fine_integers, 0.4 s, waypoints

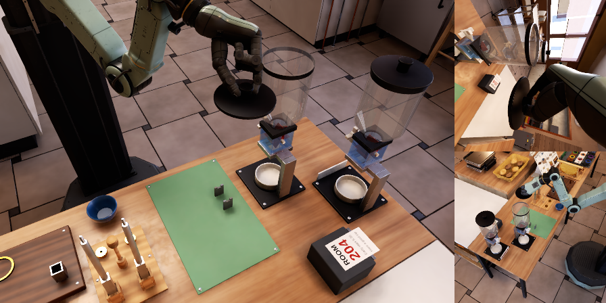R 725 243 453, 73 -24 -65, 31 95 0, 7, tips 19 38 148, 21 75 150, 8 54 76, -13 52 67. Camera 1192 -102 878, -58 37 -73, 54 84 0
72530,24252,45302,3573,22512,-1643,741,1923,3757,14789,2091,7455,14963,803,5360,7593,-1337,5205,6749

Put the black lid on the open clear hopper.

71234,32442,50582,5262,22234,-2476,0,2102,5447,14280,2371,5886,14482,796,5285,7651,-1335,5129,6779
